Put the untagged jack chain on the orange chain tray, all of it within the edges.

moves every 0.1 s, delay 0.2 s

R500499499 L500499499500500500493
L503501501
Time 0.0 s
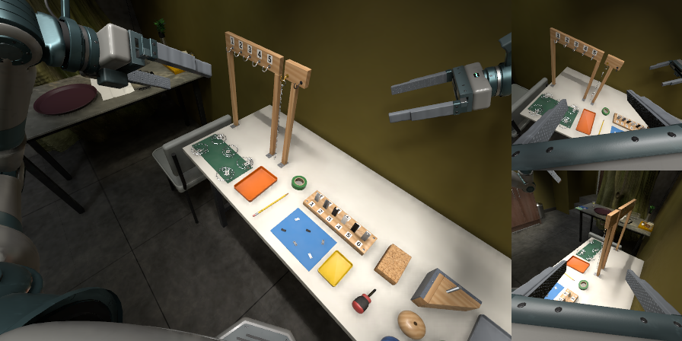C550 R590583381421550534539499592128e637591284 L463559366558554561582458460128e368584315

L508504505501501501475
L517510513503503503500
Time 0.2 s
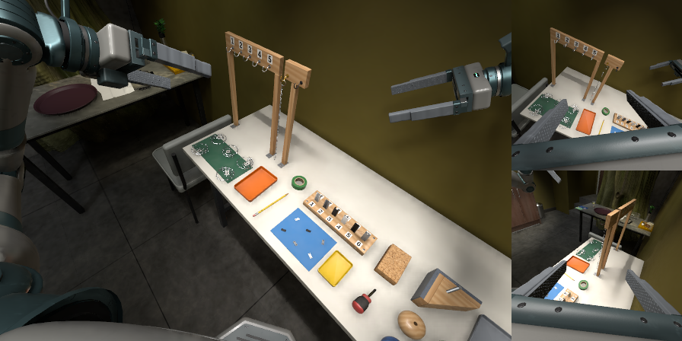C550 R590583381421550534539499592128e637591284 L463559366558554561582458460106e368584316

L528517522505504506478
L539524530506505508500
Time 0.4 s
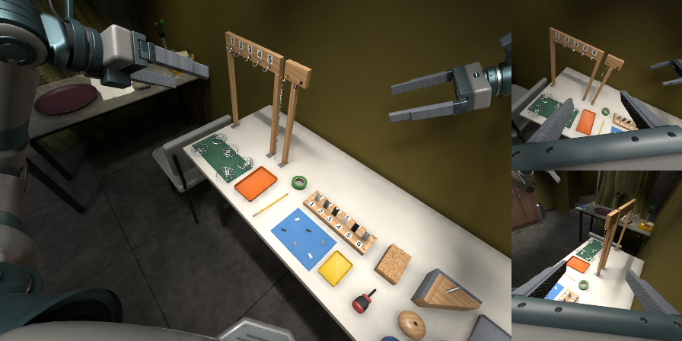C550 R590583381421550534539499592128e637591284 L465560368558554561582459459101e369585317

L546528536507506509478e544522529
L550530539508507509500e548523527
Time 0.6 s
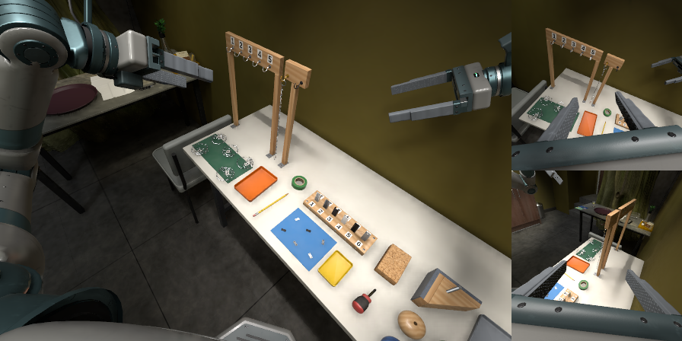C550 R590583381421550534539499592128e637591284 L470563372557555561582464456079e374587321

L551531539508507509477e549522525
L551531539508507510500e546521522
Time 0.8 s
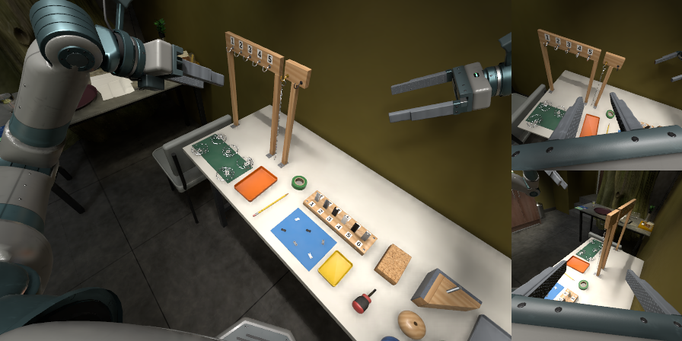C550 R590583381421550534539499592128e637591284 L477568379557556561582470451057e381591325

L551532539509507510494e546518520
L551532541509507510500e545516518
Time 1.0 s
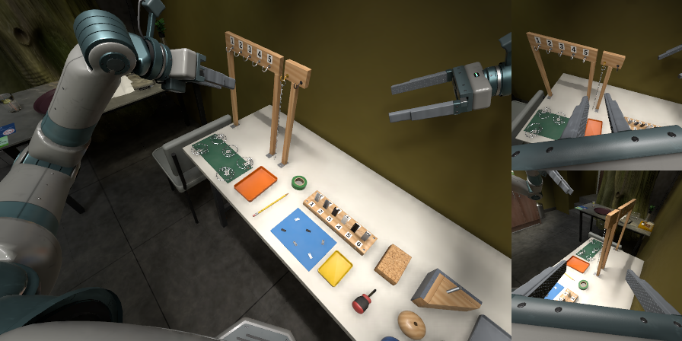C550 R590583381421550534539499592128e637591283 L485573385556556561581476447034e388594329

L551533541509507510500e544514516
L549533541508507509500e543512514
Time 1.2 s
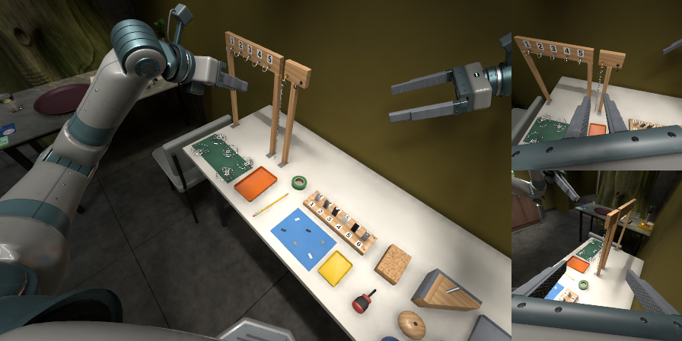C550 R590583381421550534539499592128e637591284 L493578391556557561580483443028e395596332

L546532538508507509500e540510513
L538527533507506507500e534508510
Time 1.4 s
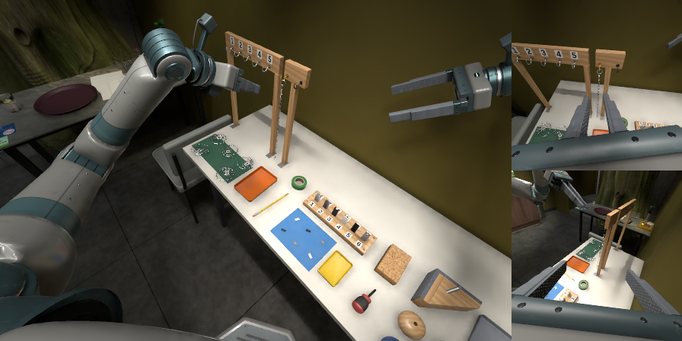C550 R590583381421550534539499592128e637591283 L501584398555557561579490439028e402598334

L528520525506504506500
L517512515
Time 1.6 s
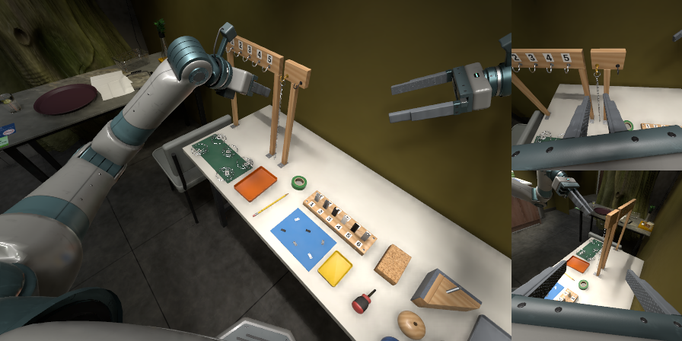C550 R590583381421550534539499592128e637591283 L508589404554557561577496436028e407599336

L508506507502501502500
hold
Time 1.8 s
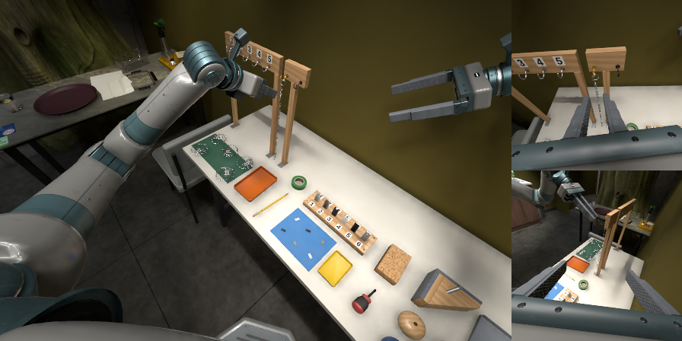C550 R589583381421550534539499592128e637591283 L511591407554557562576499435028e410600337

hold
hold
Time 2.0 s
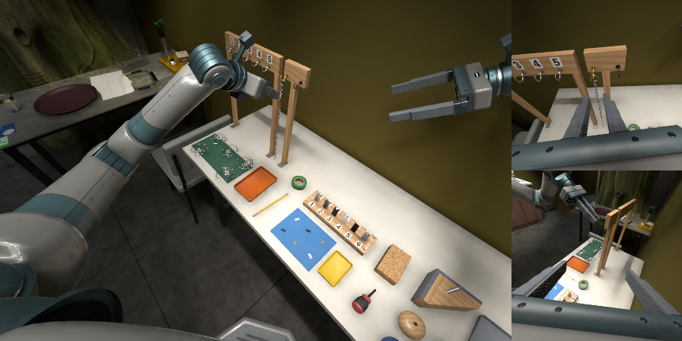C550 R589583381421550534539499592128e637591283 L512592408554557562575500434028e411600338

hold
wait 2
L498498498
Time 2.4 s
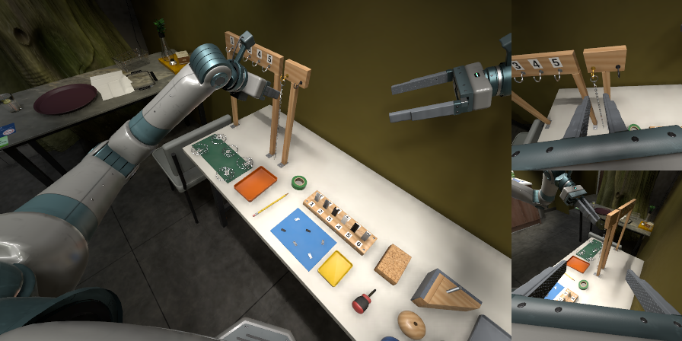C550 R590583381421550534539499592128e637591283 L512592408554557562575500434028e411600338

hold
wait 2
L500499500
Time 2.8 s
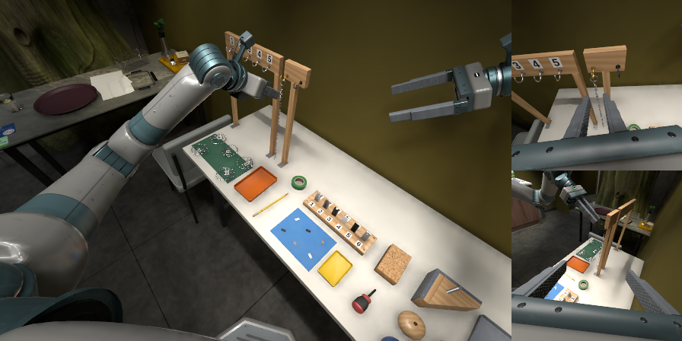C550 R590583381421550534539499592128e637591283 L512592408554557562575500434028e411600338

L502502502
L506506506
L512513513
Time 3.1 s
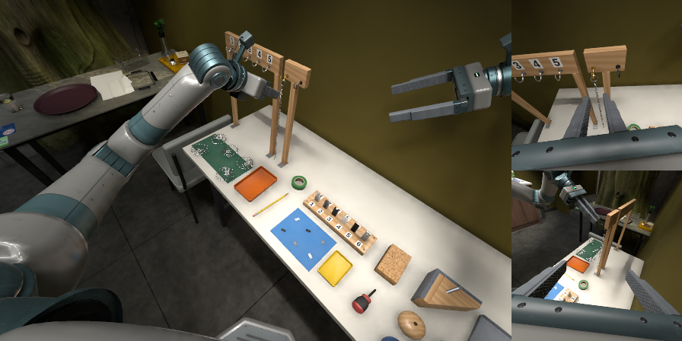C550 R589583381421550534539499592128e637591283 L512592408554557562575500434028e411600338

L517518520500501500496
L520521523
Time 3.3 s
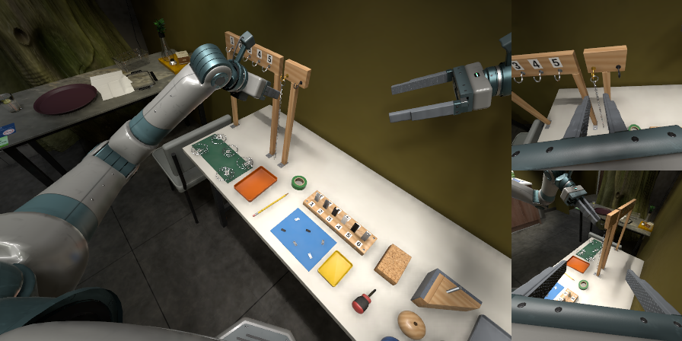C550 R590583381421550534539499592128e637591283 L513593409554557562575500434028e413600338

L520520522
L517517518
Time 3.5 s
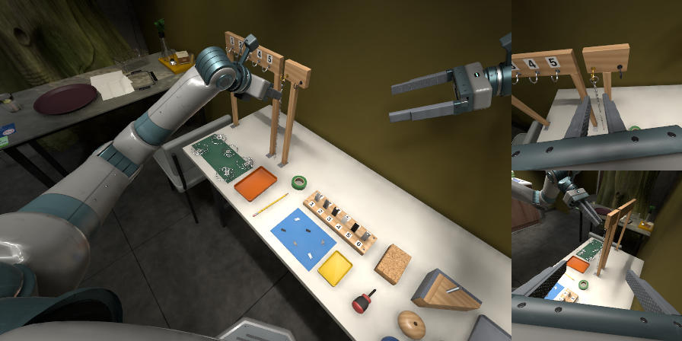C550 R590583381421550534539499592128e637591283 L516596413554558561575500434024e416601338

L513513513
L507507508e507500502
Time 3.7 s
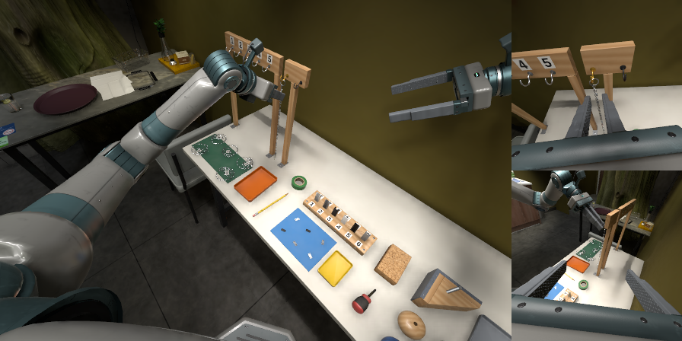C550 R589583381421550534539499592128e637591283 L519600417554558561575500434024e418602339

L503503504501500499497e503499501
L500500501501500499497
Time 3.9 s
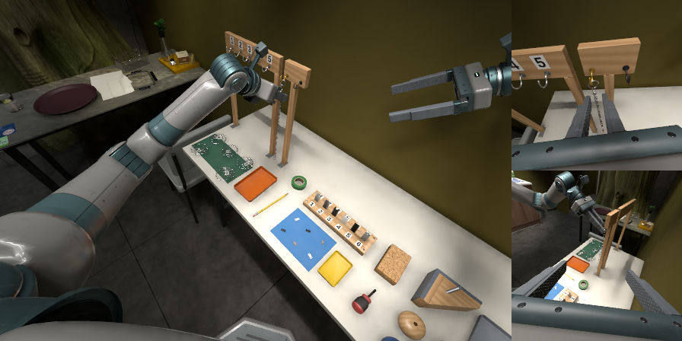C550 R589583381421550534539499592128e637591283 L521602419554558561575500434024e420602339

L499500499500500500492
L499499499500500500500
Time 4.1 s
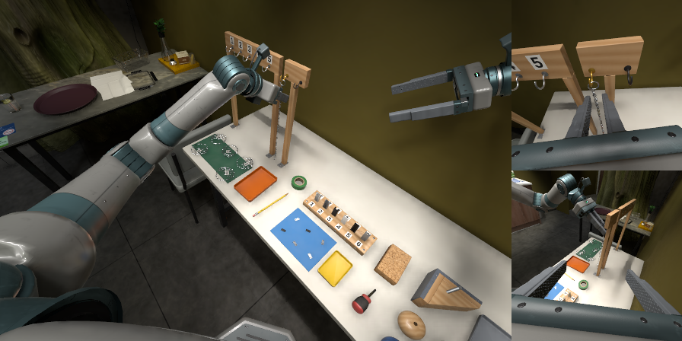C550 R589583381421550534539499592128e637591283 L522602420555557561575500434024e420602339

hold
hold
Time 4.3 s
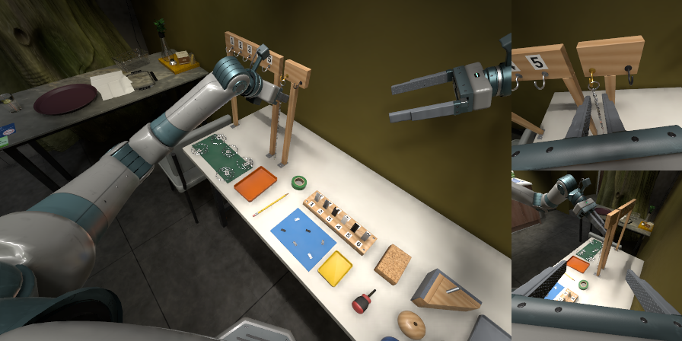C550 R590583381421550534539499592128e637591283 L522603420555557561575500434024e420602339

hold
hold
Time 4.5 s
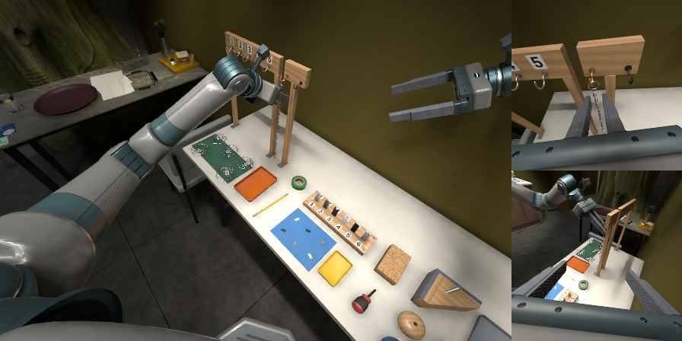C550 R590583381421550534539499592128e637591283 L522603420555557561575500434016e420602339

L499499499500500500484
hold
